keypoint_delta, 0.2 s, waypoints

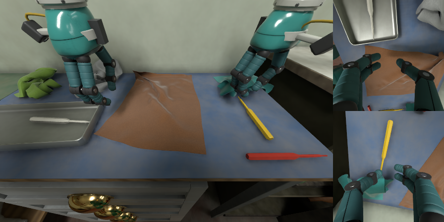R 204 155 252, 3 100 4, -96 4 -29, 26, tips 0 -22 145, 12 21 147, -12 21 147. L -137 151 228, 1 100 6, 11 -6 99, 34, tips 0 26 146, 12 -25 147, -12 -25 146. Base. Head 0 43. Camera 1049, 0 68 73, 100 0 0

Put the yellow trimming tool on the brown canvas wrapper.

R510500486503501491492499500t500500500i500500500m500500500 L499500485501501498499499489t500500499i500500500m500500500 B500500500
